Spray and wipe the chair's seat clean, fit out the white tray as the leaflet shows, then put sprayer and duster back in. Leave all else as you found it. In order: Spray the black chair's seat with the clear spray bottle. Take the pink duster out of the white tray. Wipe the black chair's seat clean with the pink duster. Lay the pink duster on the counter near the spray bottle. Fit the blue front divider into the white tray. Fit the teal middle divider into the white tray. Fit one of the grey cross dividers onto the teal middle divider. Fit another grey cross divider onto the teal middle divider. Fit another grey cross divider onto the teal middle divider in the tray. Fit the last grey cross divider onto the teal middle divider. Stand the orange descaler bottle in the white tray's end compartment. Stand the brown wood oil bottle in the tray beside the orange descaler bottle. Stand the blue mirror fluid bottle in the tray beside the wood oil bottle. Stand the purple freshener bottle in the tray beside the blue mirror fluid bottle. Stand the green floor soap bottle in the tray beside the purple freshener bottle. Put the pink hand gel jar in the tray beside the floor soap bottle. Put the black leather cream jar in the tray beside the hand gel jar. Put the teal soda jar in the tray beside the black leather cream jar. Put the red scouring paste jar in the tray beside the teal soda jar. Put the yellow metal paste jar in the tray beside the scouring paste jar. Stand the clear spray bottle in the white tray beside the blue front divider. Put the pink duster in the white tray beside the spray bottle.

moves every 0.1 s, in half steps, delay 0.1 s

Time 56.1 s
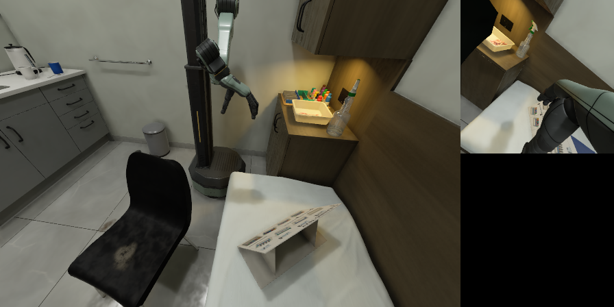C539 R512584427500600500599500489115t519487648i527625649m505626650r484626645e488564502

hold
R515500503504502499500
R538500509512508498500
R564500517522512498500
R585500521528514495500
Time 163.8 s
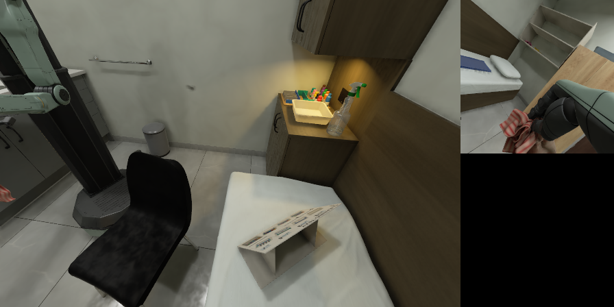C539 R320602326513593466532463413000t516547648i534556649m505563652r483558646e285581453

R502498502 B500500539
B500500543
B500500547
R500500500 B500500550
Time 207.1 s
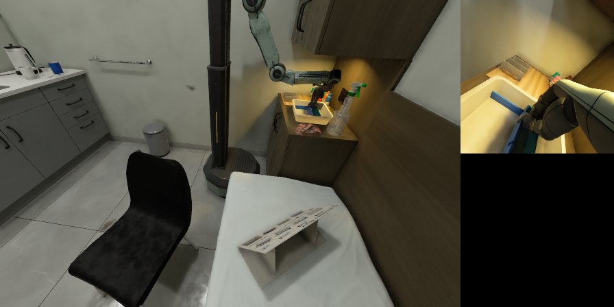C539 R662622562498600509521492597000t519547648i531563650m509565649r486551568e580568552

R500528500
R498520500
R500508500
R500502500
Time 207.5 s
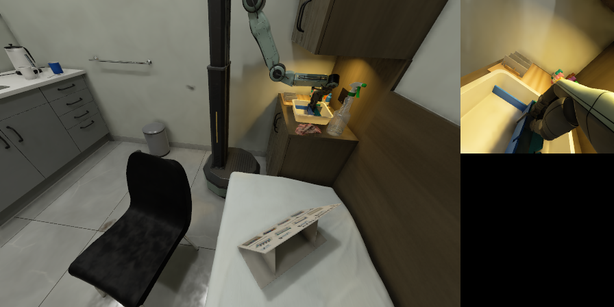C539 R662628562499600508521492598000t519547648i531563650m509565649r486551568e580568552

hold
hold
R500500498t502510497i499495498m499496498
Rt499500500i500499500m500499500
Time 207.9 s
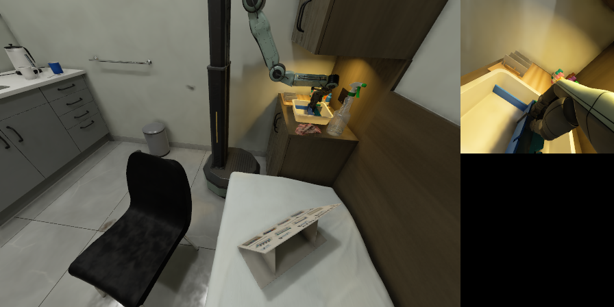C539 R662628562499600508521492597000t519546648i531563650m509565649r486551568e580568552

Rt500499500i500501500m500501500
hold
Rt500500499i500501500m500501500
R500496500t500499500i500501500m500501500
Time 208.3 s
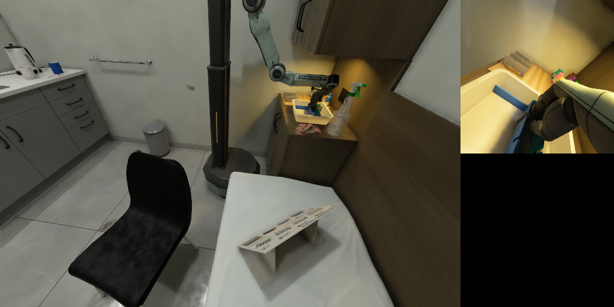C539 R662628562499600508521492597002t519544648i531565650m509567649r486551568e580568552

R500472500t500495500i500506500m500505500r500500501
R500448500t501490500i500511500m500509500r500498505
R497444505500498500500i499511500m500510500r500499506
R492452514500498498500t500495500r500499506
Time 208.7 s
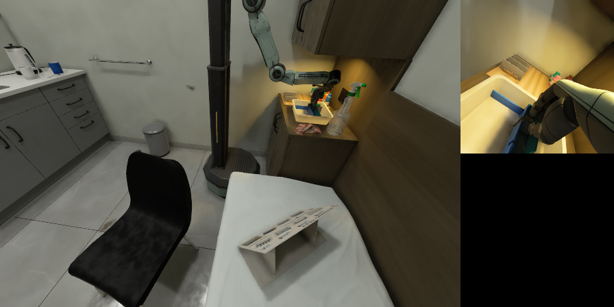C539 R662620562499600508521492598016t519538648i531573650m509573649r486550570e579568552

R486460533500498498500r500499506
R476466555499498496500i500501500r500499505
R464472580499496492500m499500500r500499504
R455480598499494492500
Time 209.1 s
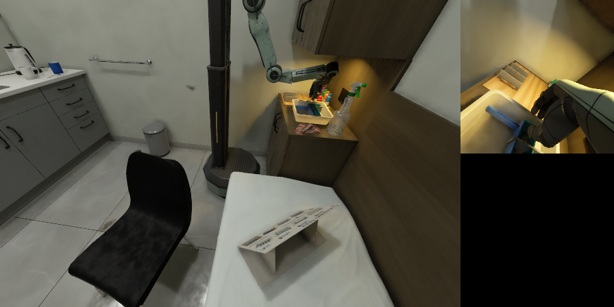C539 R658612571502600507519492598024t519535648i531577650m509578650r486549578e575571555

R451486609498494490500
R452490611498494490500r500500501
R451494609498494490500
R451498609500494490500
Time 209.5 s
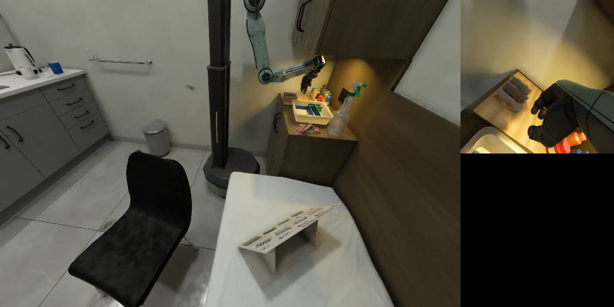C539 R648609595509599505514494599024t519535648i531577650m508578650r486549579e563577564

R449502609500494490500
R451506607500494490500
R454512602500494490500
R458520593500496492500
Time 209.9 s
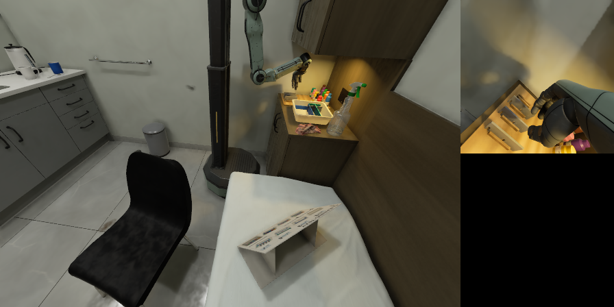C539 R637609619517598504509495599024t519535648i531577650m508578650r486549580e551579570

R470528569501496494500
R481534542
R492540522504498497500
R498544509
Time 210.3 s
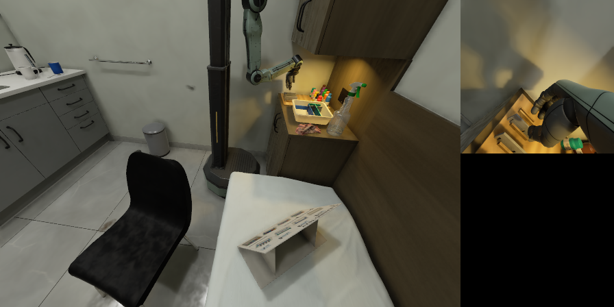C539 R632615632521598504507495600024t519535648i531578650m508578650r486549580e545580571

R500530500
hold
R500500500
hold
R500502500t500501500i500498500m500499500
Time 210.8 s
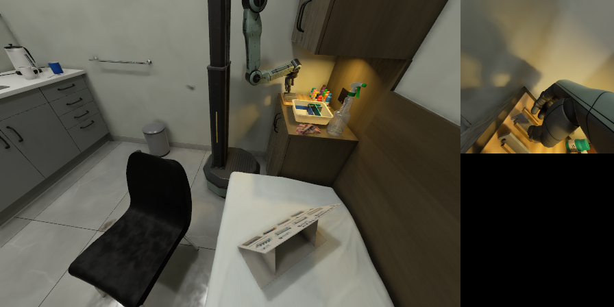C539 R631621633521598505506494600024t519535648i531578650m508578650r486549580e543581570

R500510502t500504500i500495500m500496500
R501520506i500495500
R501524506t500504500i500495500m500496500
R500522502t500503500i500495500m500496500
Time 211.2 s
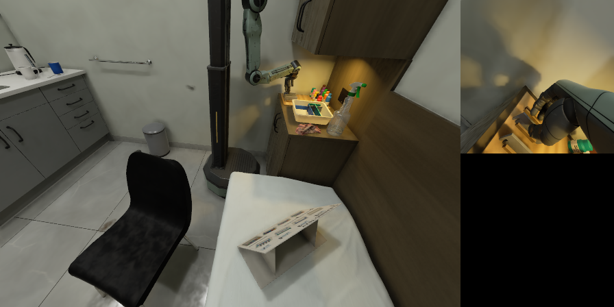C539 R631624633521598505506494600016t519538648i531573650m508574650r486549580e543581570

R500516500t500503500i500495500m500496500
R500508498t500503500i500494500m500496500
R500504498t500504500i500494500m500495500
Ri500494499
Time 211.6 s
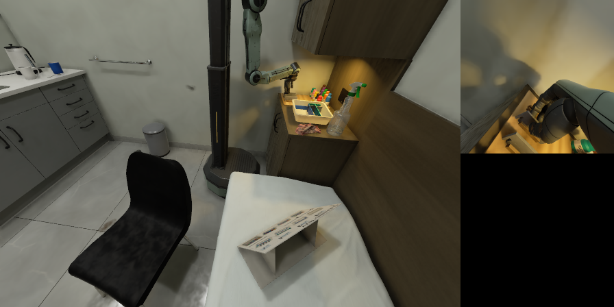C539 R631627633521598505506494600007t519542648i531567650m508570650r486549580e542581570

Rt500504500m500495500
Rt500499500i500499499m500495500
Rt500501500m500498500
Rt501507498i499495499m500499499r500500499
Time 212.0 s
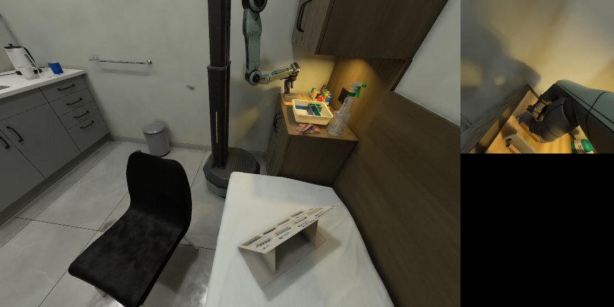C539 R631627633521598505506494600002t519543649i531564650m508564650r486549580e542581570

Rt502516495i498492498m500496497r500500496
Rt502521492i497489496m499493495
Rt502519493r500500496
Rt502519493i497488495m499492496r500500497
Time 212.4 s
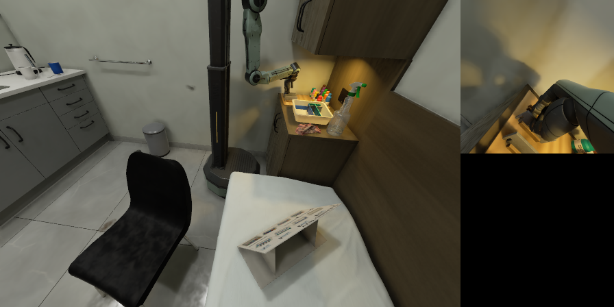C539 R631627633521598505506494600000t519546648i531563650m508563649r486549576e542581570

R500494500r500500497
R500472500r500501497
R502448500m500493497r500501497
R503444495
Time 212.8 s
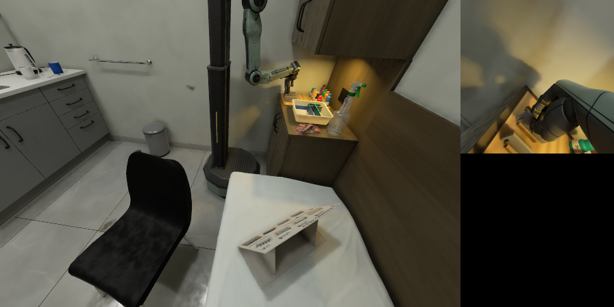C539 R631623633521598505506494600000t519546648i531563650m507563649r486549572e542581570

R505450485500502502500r500501497
R511458463
R517466440500502500500
R524474412502504500500r500501498
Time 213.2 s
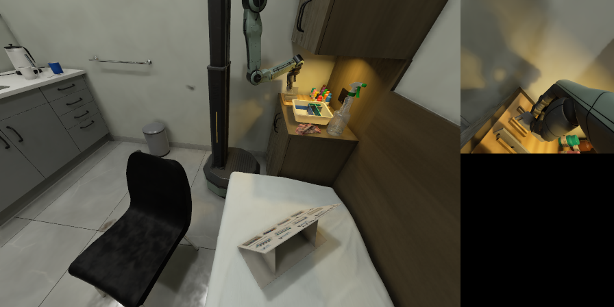C539 R633612628521598505507493599000t519546648i531563650m508564649r486551569e545580571

R527480393502506500500
R527488383500506500500
R527492381500504500500
R527496383500504500500
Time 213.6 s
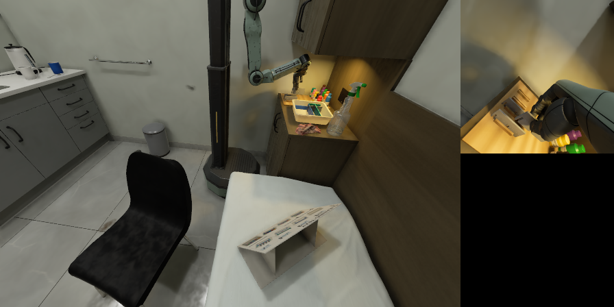C539 R639608604522597506511491599000t519546648i531563650m508564649r486551567e546580567

R525500381498506500500
R524502379
R525500381498504500500
R525502381498504500500
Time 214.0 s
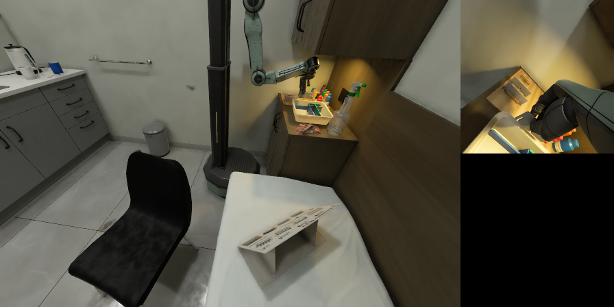C539 R644608578522597506514490599000t519546648i531563650m508564649r486551567e551579563

R527504381
R529502381496502501500
R529502381
R527504385496502503500
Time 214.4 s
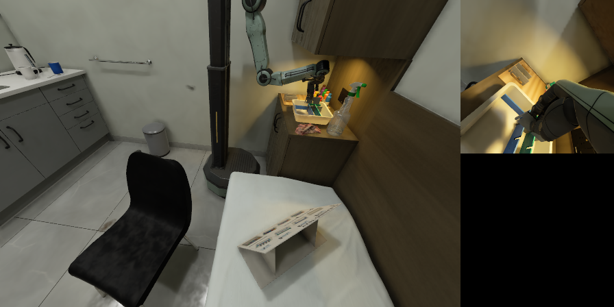C539 R650608552522597505516491598000t519546648i531563650m508564649r486551567e560576554

R527504393
R521504417496502501500
R515506440
R509518470
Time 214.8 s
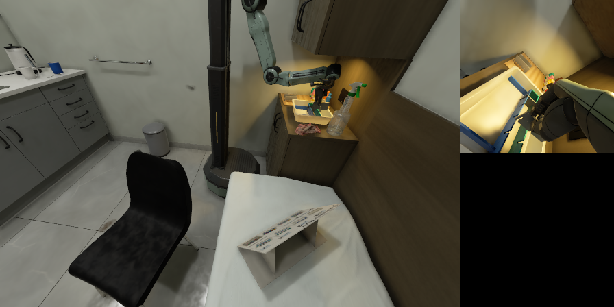C539 R655609531521598504517492598000t519546648i531563650m508564649r486551567e570571543

R504528491
R500522500
hold
R500500500
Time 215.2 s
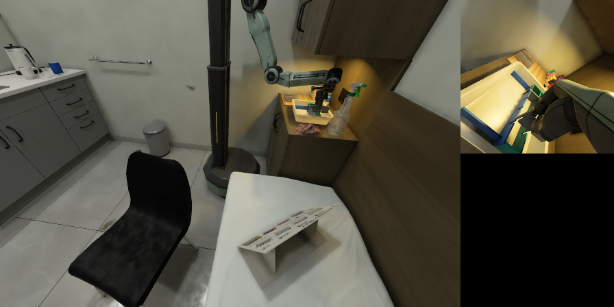C539 R655613528521598504517493598000t519546648i531563650m508564649r486551567e571570541

hold
hold
R502504500500496502500
R502510500500492502500
R502518500
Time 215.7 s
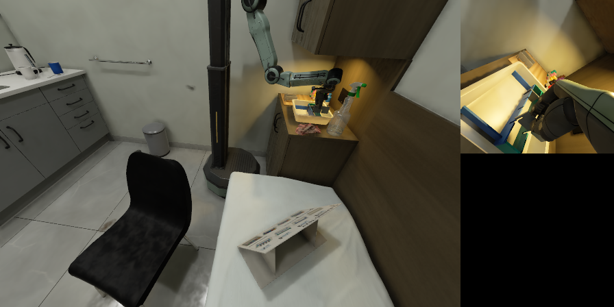C539 R656614528521598504515493599000t519546648i531563650m508564649r486551567e572570541

R500526500
R500530500
R498532500
R500530500500502500500
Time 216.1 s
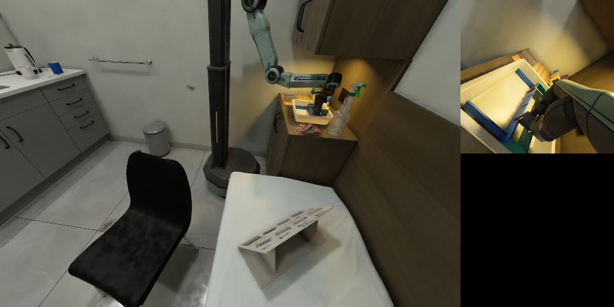C539 R656620528520598504514493599000t519546648i531563650m508564649r486551567e573569540

R500530500
R500528498500504500500
R500524498500506500500
R500516500
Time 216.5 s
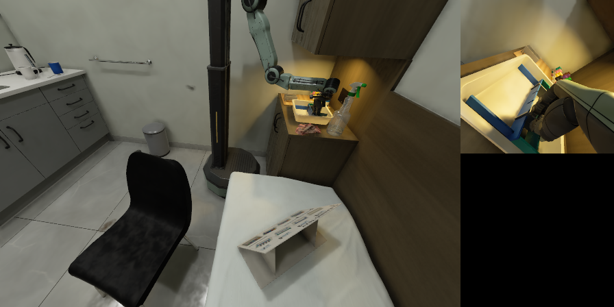C539 R656627528520598504516492598000t519546648i531563650m508564649r486551567e572569541

R498504500500502500500
hold
R500500500
Rt502514496i498492497m500494498
Rt501505499i499497499m500498499
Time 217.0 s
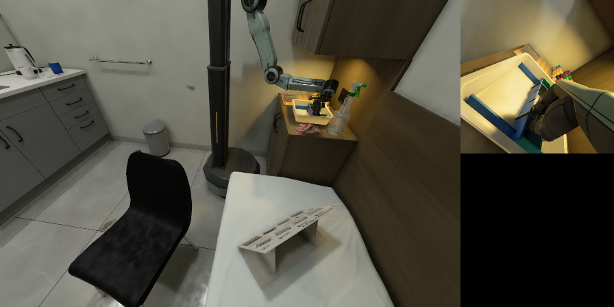C539 R656628528520598504518492598000t519546648i531563650m508564649r486551567e572570541

R500500498t500499500i500501500m500501500
hold
Ri500501500m500501500
Rt500499500m500501500
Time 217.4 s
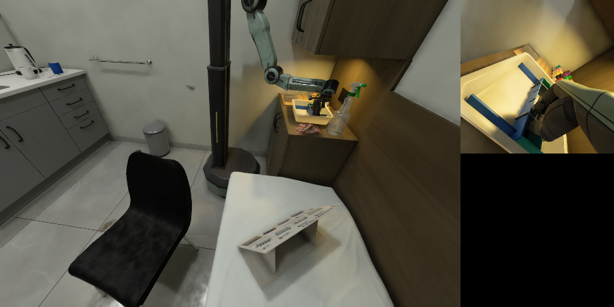C539 R656628527520598504518492598002t519544648i531564650m508565650r486551567e572570541

R500496500t500497500i500503500m500503500
R500474500t500493500i500508500m500508500r500499503
R500452500t500490500i500515500m500511500r500499506
R499448504t500493500i500511500r500499506
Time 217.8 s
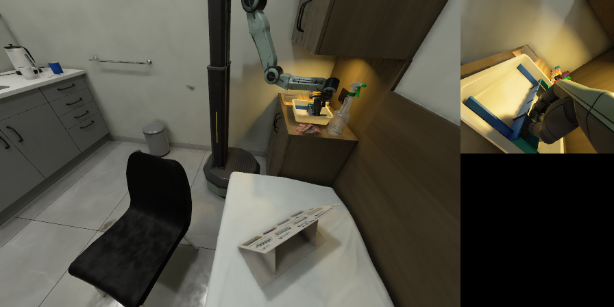C539 R656624527520598504518493598012t519539648i531570650m508571649r486551569e571570541

R496454513r500499507
R491462530t501500500i500500499r500499506
R487468549500498502500i500499500r500498505
R479474575500496502500r500499503
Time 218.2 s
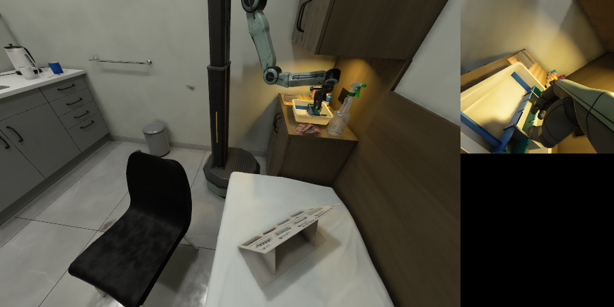C539 R654614532520598504518493598024t519534648i531578650m508577650r486549578e570571542

R475478596500496502500
R471484605501496504500
R472490609501496504500
R472494609501496504500
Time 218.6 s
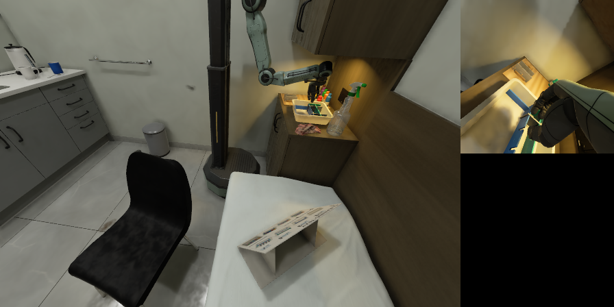C539 R649610553518598504515494599024t520534648i531577650m508577650r486548579e564575552

R470494609503496504500
R470496609503496504500
R472498609503496504500
R472502609502494502500
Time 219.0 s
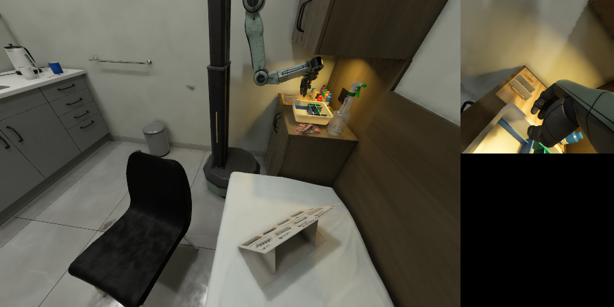C539 R642608577515599504512494599024t520534648i531577650m508577650r486548580e556578561

R472504609502496502500
R470506609503496504500
R471508607503496504500
R474514600502496502500
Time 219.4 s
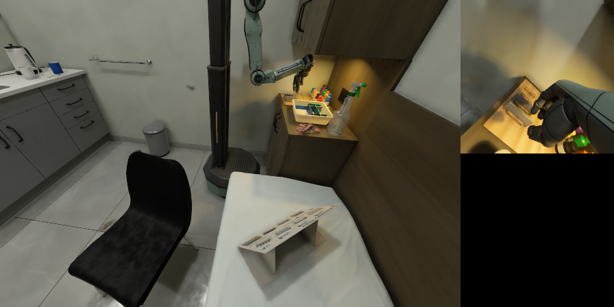C539 R635609602513599504509495599024t520534648i531577650m508577650r486548580e549580566

R476520590502496502500
R482526566
R490530543502498502500
R496538521
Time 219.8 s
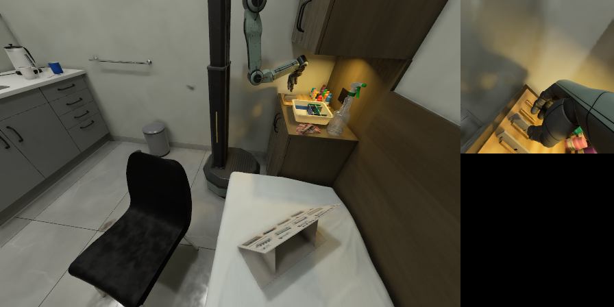C539 R631614619511599505507495600024t520535648i531577650m508577650r486548580e546580569

R499542506
R500528500
hold
R500500500
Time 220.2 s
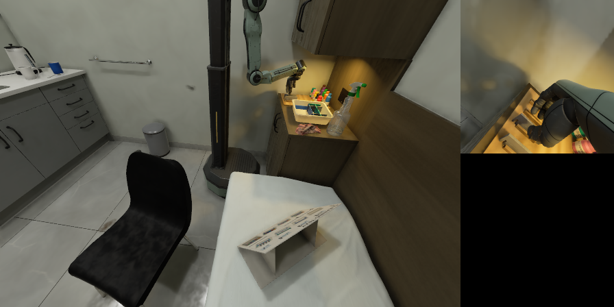C539 R630621621511599505507494600024t520535648i531577650m508577650r486548580e545580569

hold
R500502500t500501500i500497500m500499500
R498510502t500504500i500494500m500495500
R499520504i500494500
R499524504t500504500i500494499m500495500
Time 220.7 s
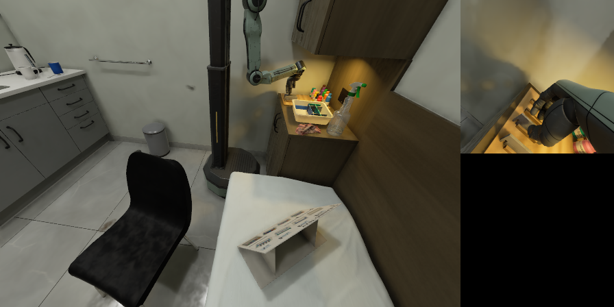C539 R630622621511599506507494600018t520537648i531573650m508575650r486548580e544581569

R500524502t500504500i500494499m500495500
R500516500i500495500m500495500
R500508498t500504500i500496500m500495500
R500504500t499504500i500496500m500495500
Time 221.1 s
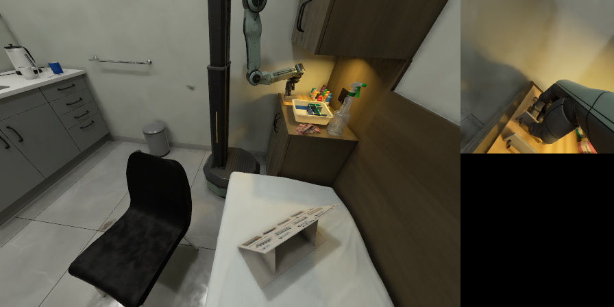C539 R630627621511599505507494600008t520541648i531567650m508569650r486548580e544581569

Rt499504500i500495500m500495500
Rt500504500m500495500
Rt501506498i499498499m500498499r500500499
Rt502514495i498495497m499496497r500500497
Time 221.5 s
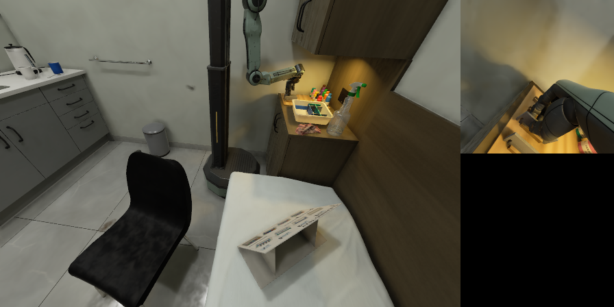C539 R630627622511599506507494600001t519543649i532564651m508563650r486548580e544581569

Rt502520492i497492495m499493495r500500496
Rt502518493i497491496
Rt502518494i497489496m500491496r500500497
Rt502517494r500500497
